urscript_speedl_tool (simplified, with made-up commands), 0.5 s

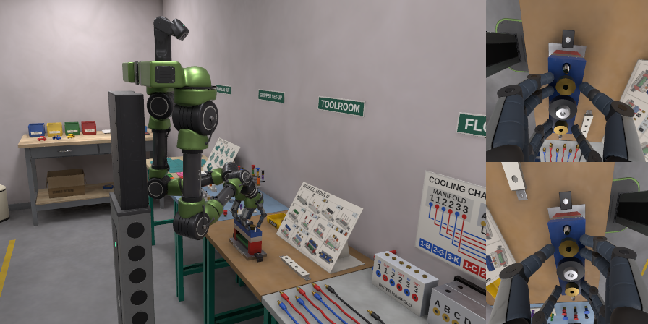R 60 671 1564, 0 100 1, -90 0 -43, 38, tips 0 -28 146, 12 28 147, -12 27 147. L 17 671 1657, 0 100 0, 91 0 42, 38, tips 0 28 146, 12 -28 147, -12 -27 147. Base. Camera 1660, 0 24 97, 100 -2 0

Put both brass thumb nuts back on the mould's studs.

right: speedl(in_tool([0.000, 0.000, 0.000, 0.00, 0.00, 0.00]), a=5)
right: rq_move(216)
right: set_thumb([0.000, 0.015, 0.000])
right: set_index([0.000, -0.014, 0.000])
right: set_middle([0.000, -0.017, 0.000])
left: speedl(in_tool([0.000, 0.000, 0.000, 0.00, 0.00, 0.00]), a=5)
left: rq_move(219)
left: set_thumb([0.000, -0.019, 0.000])
left: set_index([0.000, 0.014, 0.000])
left: set_middle([0.000, 0.018, 0.000])
set_base([0.000, 0.000, 0.000])
